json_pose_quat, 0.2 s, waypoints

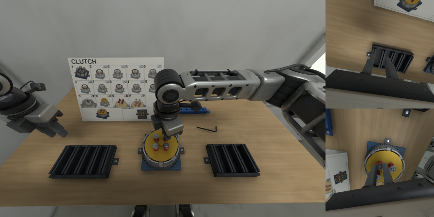R 321 -12 958, 0 0 -100, -91 -41 0, 16. L 310 360 982, 0 0 -100, 0 -100 0, 30. Base. Head 0 47. Camera 120 0 1310, 68 0 -73, 0 -100 0
{"right": {"position": [0.321, -0.012, 0.958], "rotation": [0.001, -0.839, 0.544, -0.002], "gripper": 0.016}, "left": {"position": [0.310, 0.360, 0.982], "rotation": [0.001, -1.000, 0.001, 0.002], "gripper": 0.030}, "base": [0.000, 0.000, 0.000], "head": [0.002, 0.821]}

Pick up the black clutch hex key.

{"right": {"position": [0.321, -0.012, 0.969], "rotation": [0.002, -0.839, 0.544, -0.002]}}
